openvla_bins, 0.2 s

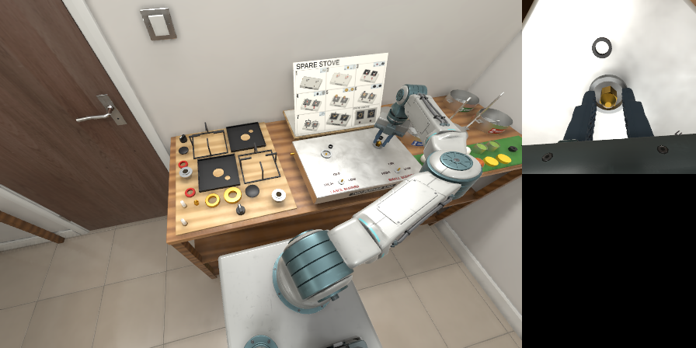R 516 -140 882, 0 58 82, 83 46 -32, 26. Base. Head -14 54. Camera 729, 0 -58 -81

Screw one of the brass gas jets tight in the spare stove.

128 128 128 128 81 64 61 128 128 128 128 128
